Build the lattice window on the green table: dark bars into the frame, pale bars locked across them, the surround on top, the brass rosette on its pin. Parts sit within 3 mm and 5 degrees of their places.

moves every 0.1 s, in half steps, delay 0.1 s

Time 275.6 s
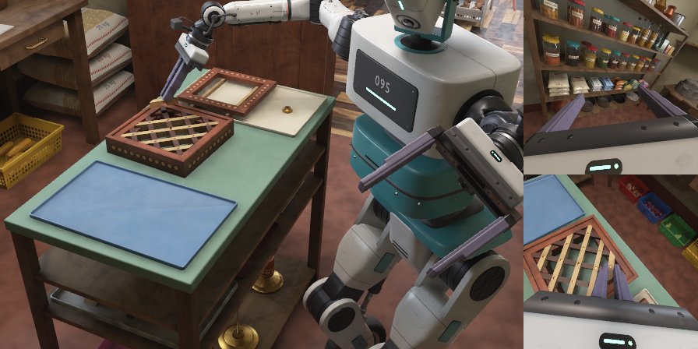C535 R435724662448584483469500595013e545662680 L542636412418529451443456570128e630682427

R498510504
hold
hold
R503506497
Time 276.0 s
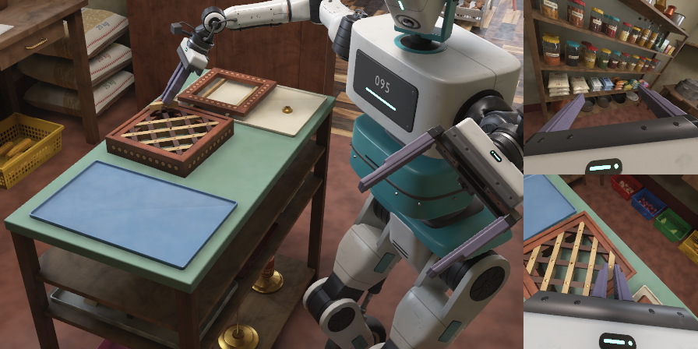C535 R435726663448584484471500596013e545662680 L542636412418529451443456570128e630682427

R505510493
R504514495
R501514498
R498512504e498504499
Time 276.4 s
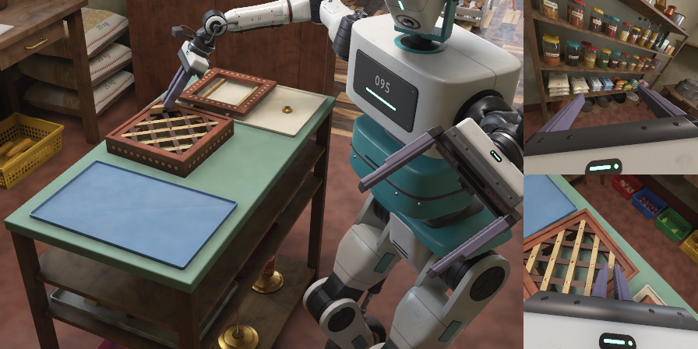C535 R436729662448584484471500596013e545662680 L542636412418529451443456570128e630682427

R498510506e496508498
R498512504
R501514503
R500516500
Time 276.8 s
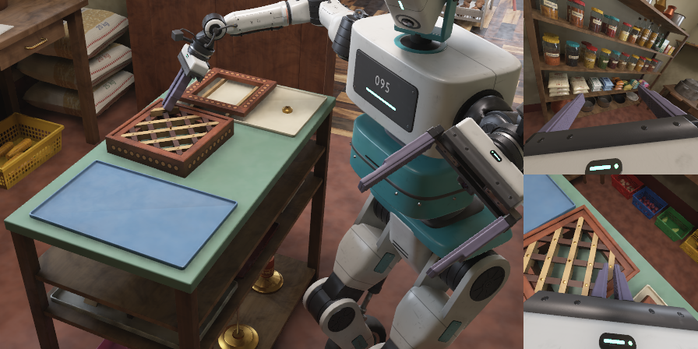C535 R435732663448584484471500596013e544663680 L542636412418529451443456570128e630682427

R501516498
R501510498
hold
hold
R500500500500500500500
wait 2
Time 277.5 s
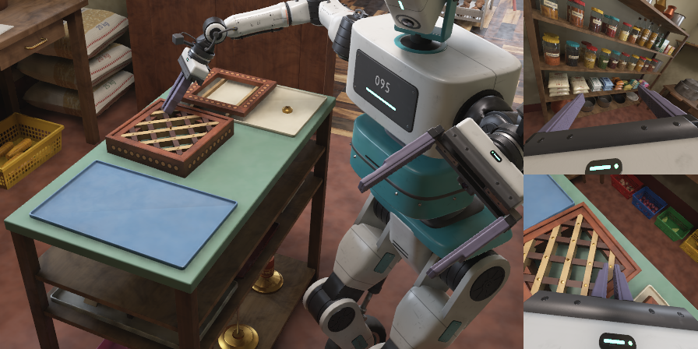C535 R435733663447584484471500596013e544663680 L542636412418529451443456570128e630682427

hold
R500500500500500500510
R500500500500500500505
hold
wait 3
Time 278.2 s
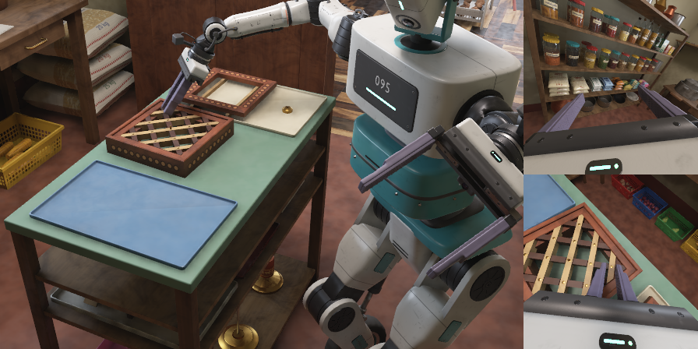C535 R435733663448584484471500596018e544663680 L543636412418529451443456570128e630682427

R500498500
R500488500
R500474500
R502462501
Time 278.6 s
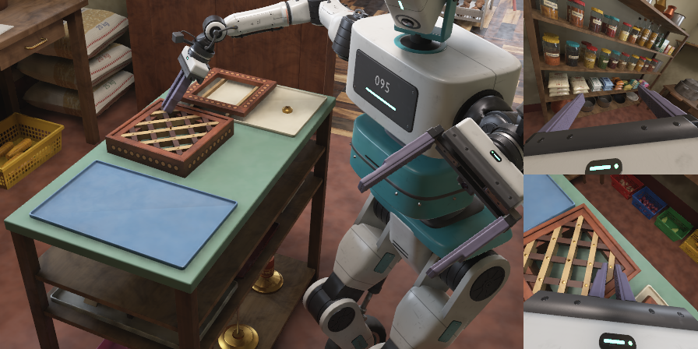C535 R435730663447584485472500596018e545662680 L542636412418529451443456570128e630682427

R498456499500502500500
R488456497499506502500
R479464493500508506500
R473480493498512510500e496506498
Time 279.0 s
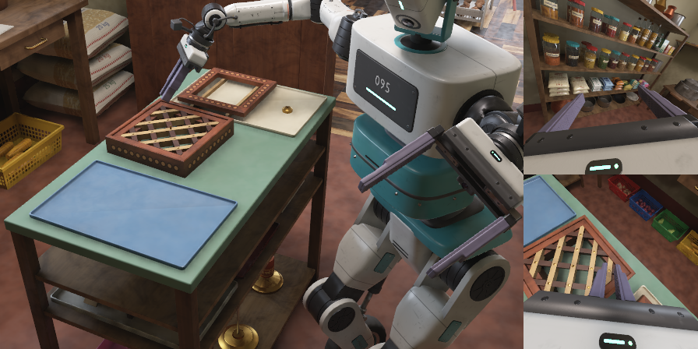C535 R433721662445582486475500597018e545661681 L542636412418529451443456570128e630682427

R470492494497514512500
R476498494498510510500
R486500496498506506500
hold
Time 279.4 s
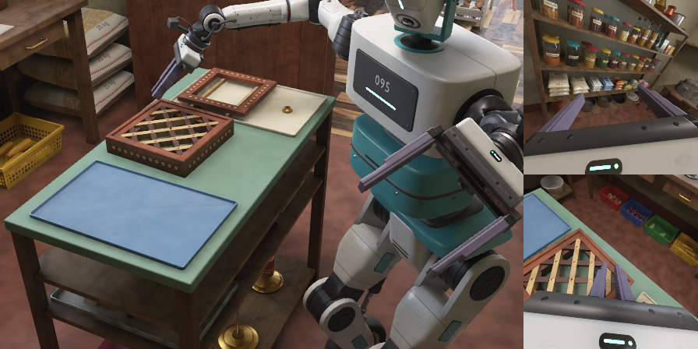C535 R428720661439578489483500599018e543662680 L542636412418529451443456570128e630682427

hold
hold
B500500494
B500500482
R499500502 B500500467
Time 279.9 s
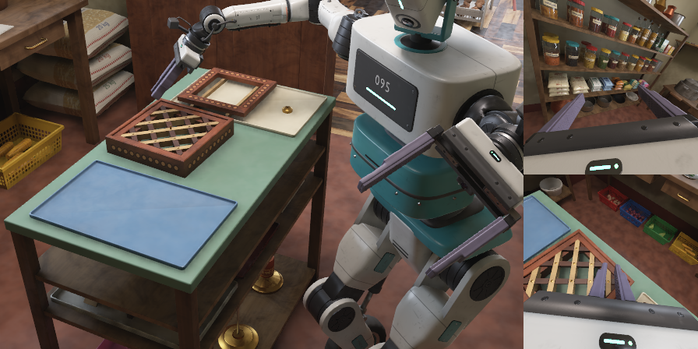C535 R429720663439578490484500599018e546662681 L541636413417529452444456570128e627682426

R501500503 L497500501 B500500453
B500500442
R501500503 L499500502 B500500435
L499500502 B500500431
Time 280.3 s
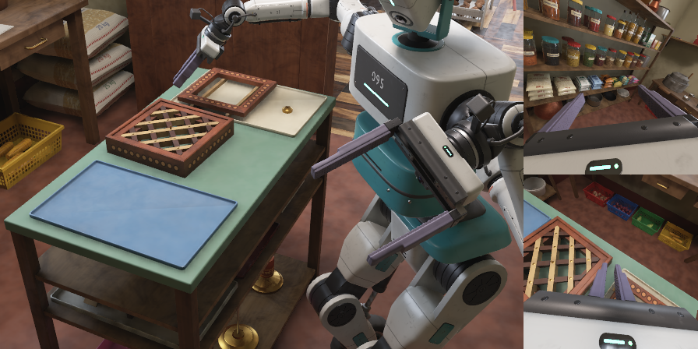C535 R448720687438578500500500600018e568662687 L519636423411530466455456578128e605681423

R502500501 B500500430
B500500432
B500500439
B500500449
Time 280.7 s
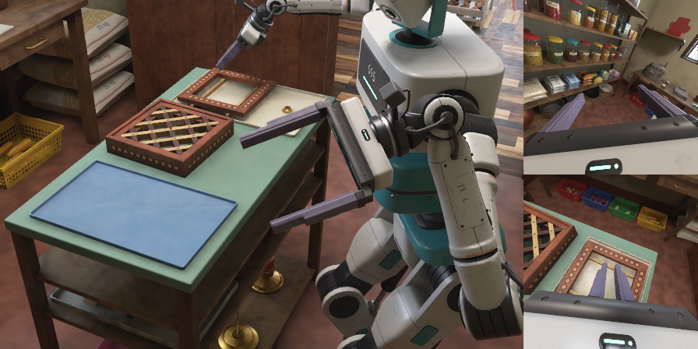C535 R479720715439578513521500598018e596662690 L493636442406530485473456586128e577681423

R498500499 B500500460
L501500498 B500500474
R496500498 B500500489
L502500496
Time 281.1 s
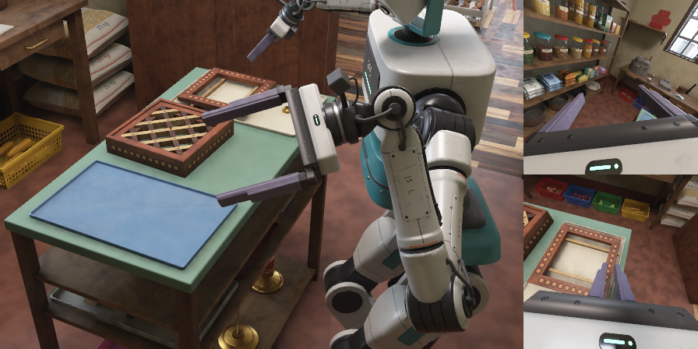C535 R497720726441578519531501595018e608662689 L481636453405529495482456588128e566681425

R498500499
hold
hold
R490506502501504503528
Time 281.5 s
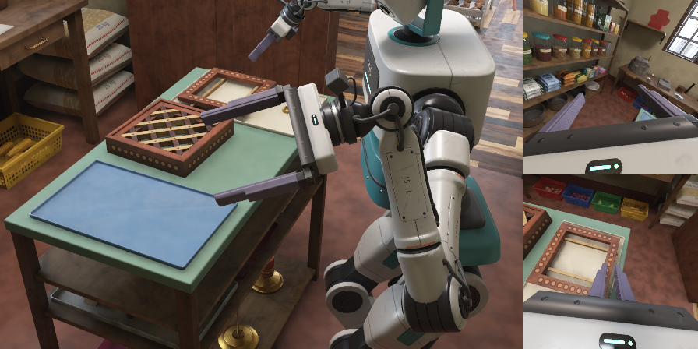C535 R496720726441578519531500595018e607662689 L481636452405529495482456588128e566682425

R479514504504510506500
R464526509504516510500
R457536510505518513500
R466534507506514511500
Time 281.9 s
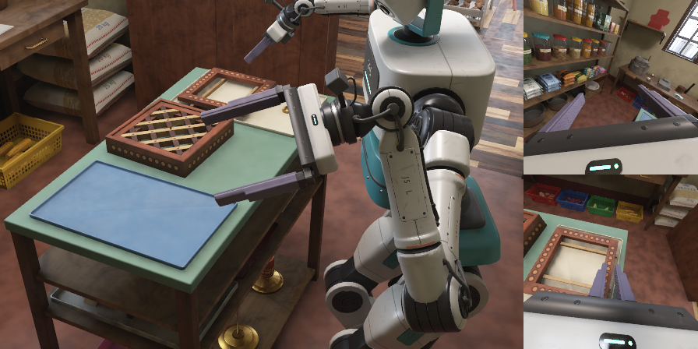C535 R490724728438574526539500592037e602660691 L481636452405529495482456588128e566682425

R481528503503508508500
R493516501
hold
hold
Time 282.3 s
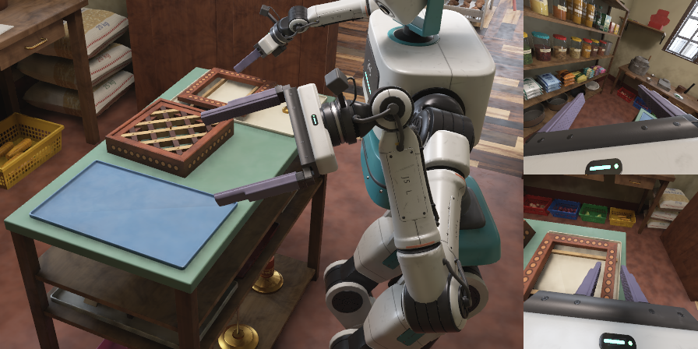C535 R486729728436571531544500590046e600660692 L481636452405529495482456588128e566682425

R502506501
R500514500
R500524500
R500532500
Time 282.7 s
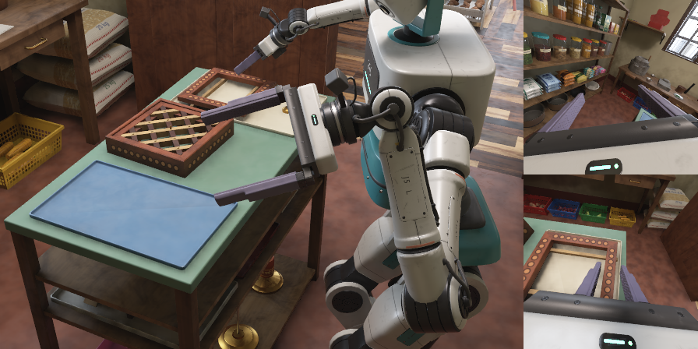C535 R487733728437571531544500590046e599659692 L481636452405529495482456588128e566682425

R500528500e488490503
R500518500e488488503
R500510500
hold
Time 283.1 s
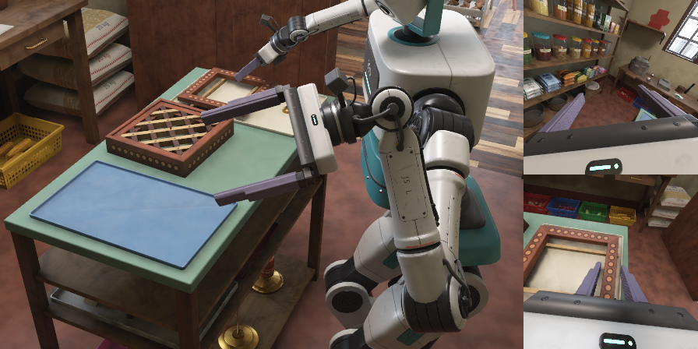C535 R486737728436571531544500590046e596658692 L481636452405529495482456588128e566682425

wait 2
R500500500500500500460
R500500500500500500460
R500500500500500500460
R500500500500500500460
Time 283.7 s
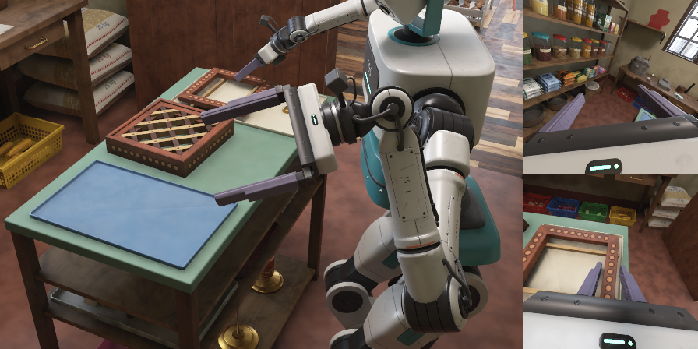C535 R486737728437571531544500590030e596658692 L481636452405529495482456588128e566682425

R500500500500500500490
R500500500500500500490
R500494500500500500490
R500482500
R501466498
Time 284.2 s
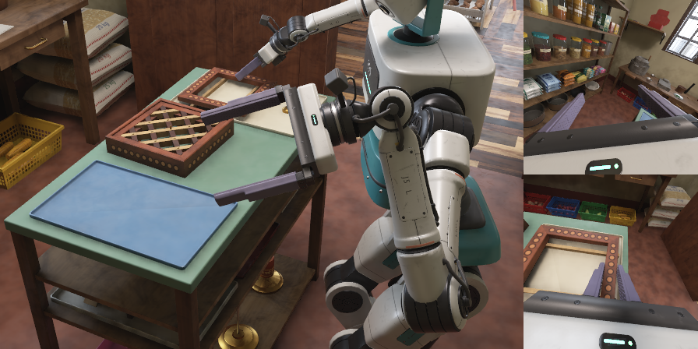C535 R487736729437571531544499590030e597658692 L481636453405529495482456588128e566682425

R499456497
R496446494
R492440483
R483440464
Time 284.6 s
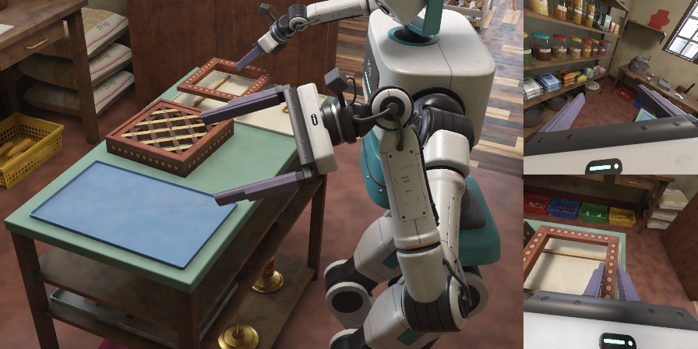C535 R486725727437571531544499590030e600658692 L481636452405529495482456588128e566682425

R468448441499502502500
R458464424
R453478415
R454488413497500501500
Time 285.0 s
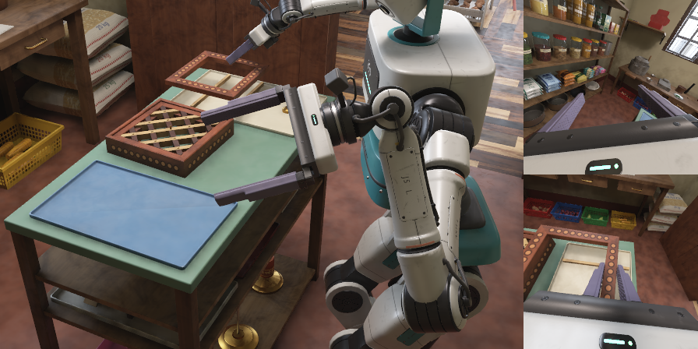C535 R478716712437571533545499589030e594656693 L481636452405529495482456588128e566682425

R455496411
R455500411497500501500
R455500411
R455498411
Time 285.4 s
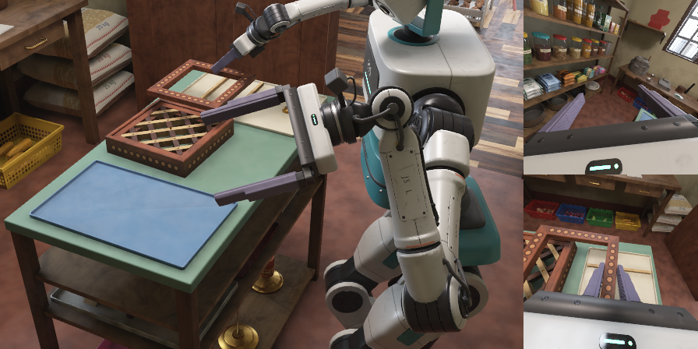C535 R468716692438571533546499589030e579653694 L481636452405529495482456588128e566682425

R455500411497500503500e415480490 Le500500500
R455502411e410476481
R454504413497500501500e410484477
R459516417e414494472
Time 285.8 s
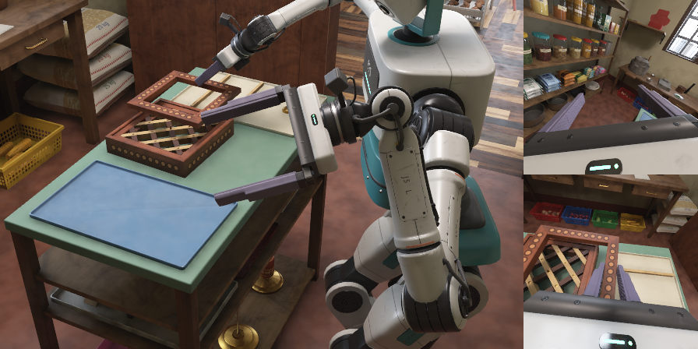C535 R457717673438571534547500588030e560649690 L481636452405530495482456588128e566682425

R464526426497500501500e422496469
R473530445
R485528470
R496522490
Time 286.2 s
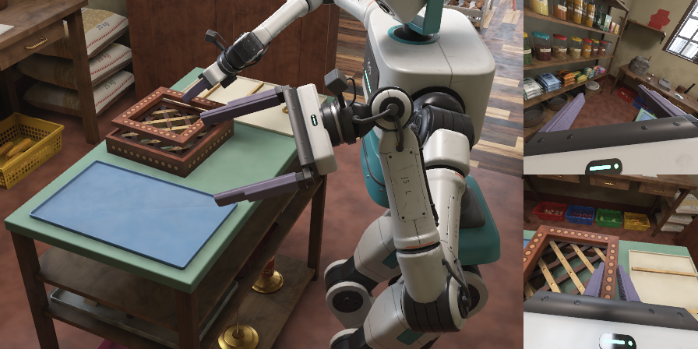C535 R451723661438571534547500588030e546649685 L481636452405530495482456588128e566682426

hold
hold
hold
hold
hold
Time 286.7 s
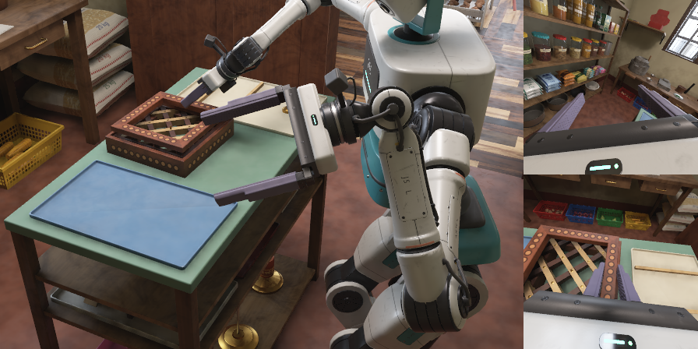C535 R451725661438571533547500588030e546649685 L481636452405529495482456588128e566682426

R499496497
hold
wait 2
R502502501501502498500
R504508500500502494500
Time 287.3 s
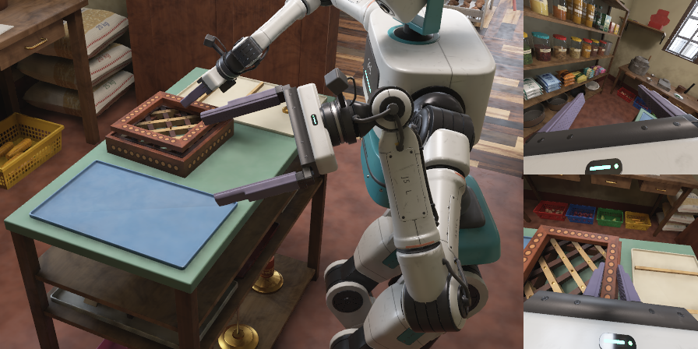C535 R451725661439571534548499588030e545649684 L481636452405529495482456588128e566682426

R504510500500502494500
R500510500
R494506500
R493502497
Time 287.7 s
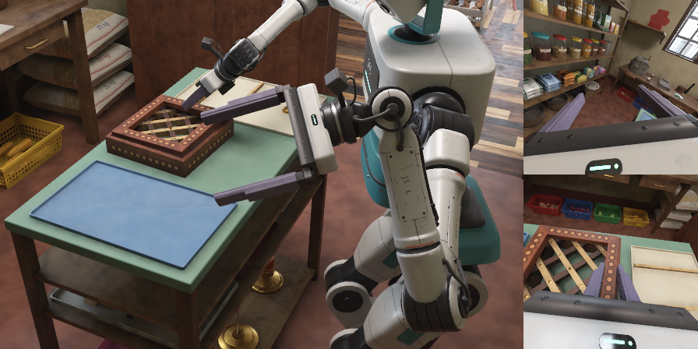C535 R451727661441573535548497588030e543649683 L481636452405529495482456588128e566682426

R494502498
R496504498498500504500
R498508499498500506500
R499510497498500506500
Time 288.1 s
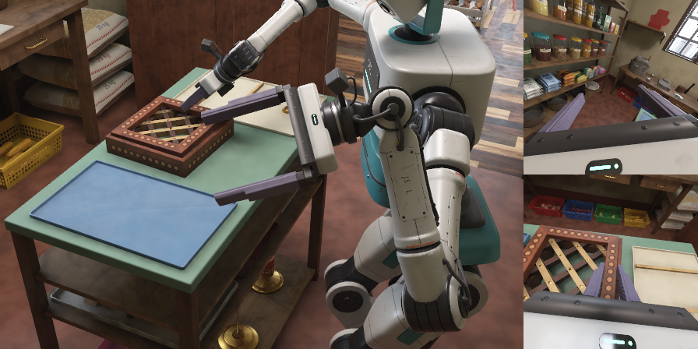C535 R451728661440572534548498588030e543650683 L481636452405529495482456588128e566682426

R501508498498500506500
R503506499
R503504499
R503504499
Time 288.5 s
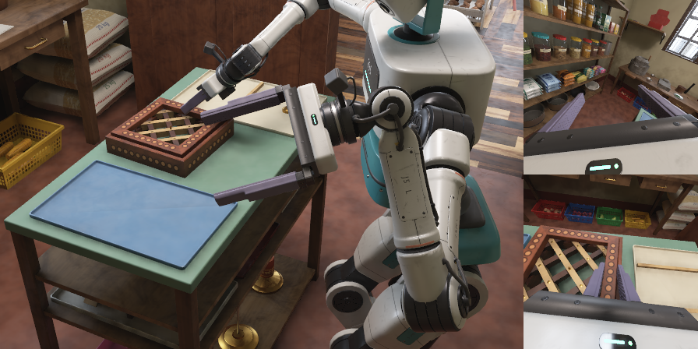C535 R451729661438571534548501588030e544651684 L481636452405529495482456588128e566682426

hold
hold
R500500500499500502500
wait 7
R500500500500500500510
R500500500500500500508
hold
hold
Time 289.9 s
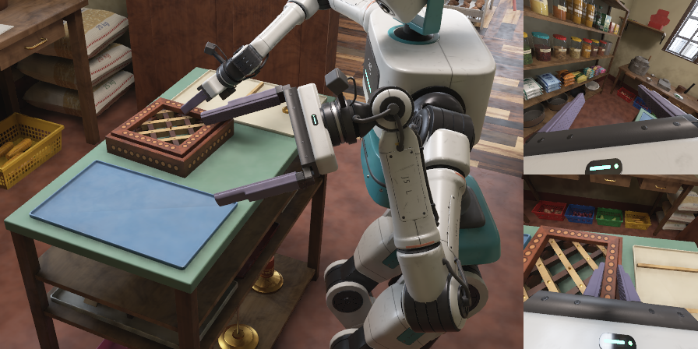C535 R451729661437570534548501588033e544652684 L481636452405529495482456588128e566682426

hold
hold
R500498500
R500490500
R500478500
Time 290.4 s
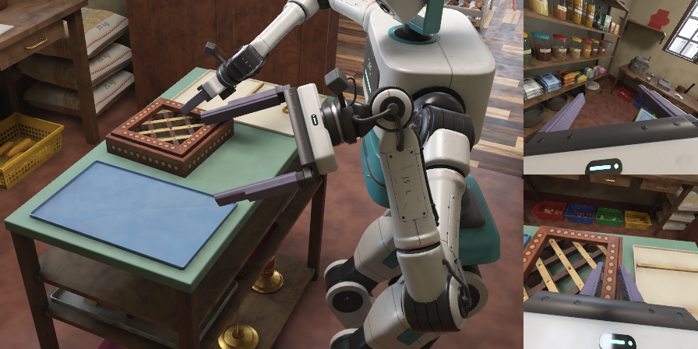C535 R451729660437570534548501588038e544651684 L481636452405529495482456588128e566682426

R500466500501500498500
R506460500
R531474509500496500500
R560494521498490499500
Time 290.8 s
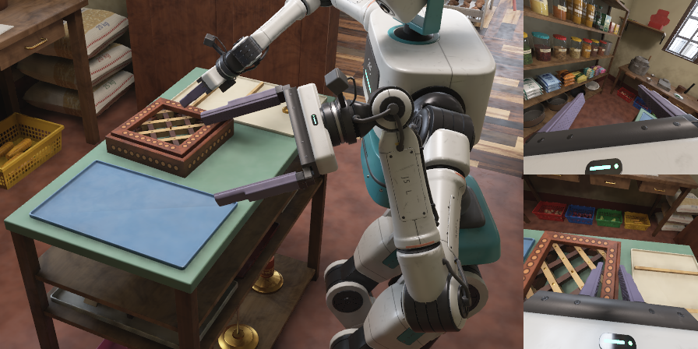C535 R452722661438571534547500588038e549649686 L481636452405529495482456588128e566682426

R581500530499486497500
R592500530499484497500
R595502532499482497500
R597504532499482497500
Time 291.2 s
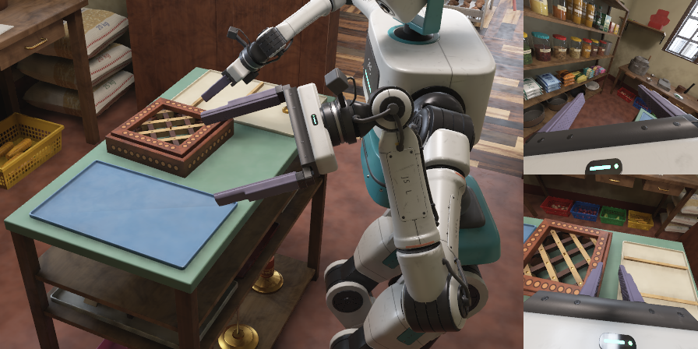C535 R471722667435572526538500593038e576652694 L481636452405529495482456588128e566682426

R597502532499484497500e646520494
R595502532500484496500e649524481
R595502532500484496500e645516466
R597506532500484496500
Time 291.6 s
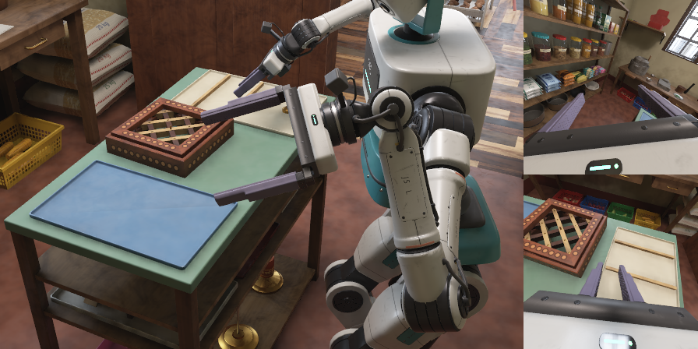C535 R492722674434573517525500597038e608657689 L481636452405529495482456588128e566682426

R596512534500484496500
R593518533499484497500
R581532530501486498500
R564540523501488498500
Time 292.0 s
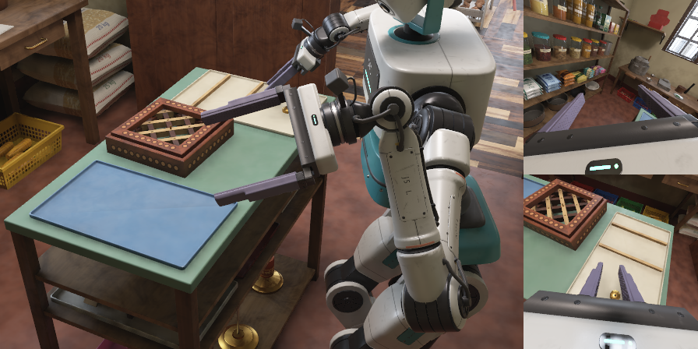C535 R513725681434575509514500599038e629649678 L481636452405529495482456588128e566682426

R539540515501492498500
R517532507
R504520502
R500506500
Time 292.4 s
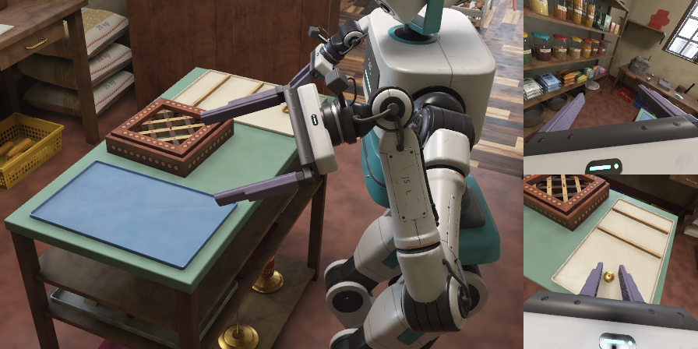C535 R520733683434575506509500600038e630646677 L481636452405529495482456588128e566682426

hold
hold
R503510499499500497509
R505520498
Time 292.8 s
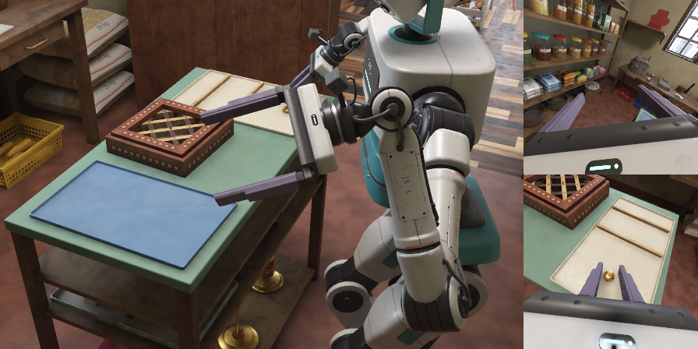C535 R520734683435576506509500600038e630646677 L481636452405529495482456588128e566682426

R504528500
R500532500
R500528500
R500518500
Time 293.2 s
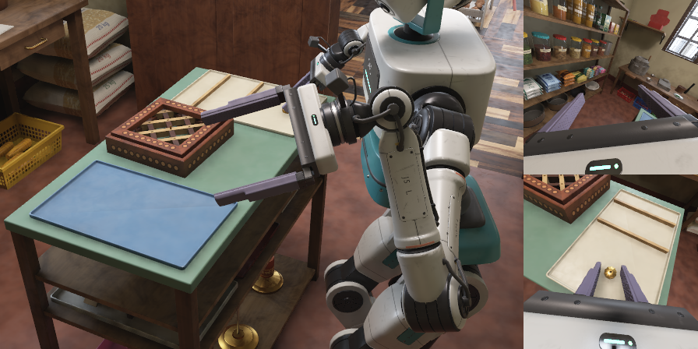C535 R521740683435576506509500600047e629651678 L481636452405529495482456588128e566682426

R500508500
hold
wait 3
R500502500
R502502501
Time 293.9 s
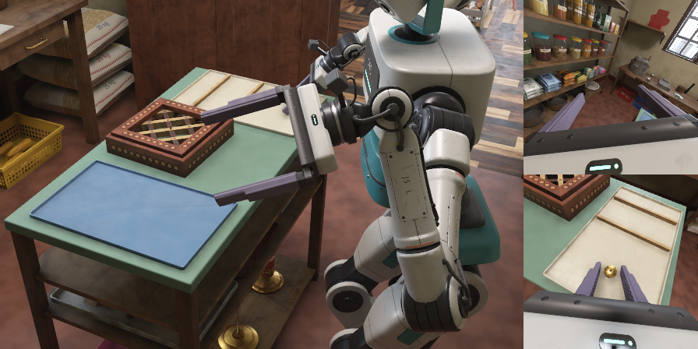C535 R521741683435576506509500600047e629652678 L481636452405529495482456588128e566682426

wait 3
R500500500500500500460
R500500500500500500460
R500500500500500500460
hold
hold
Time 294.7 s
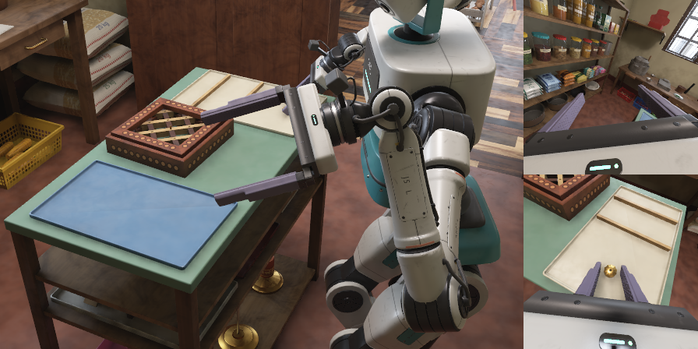C535 R521741683435576506509500600036e629651678 L481636452405529495482456588128e566682426

R500500500500500500470
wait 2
R500494500
R500482500
R498468499
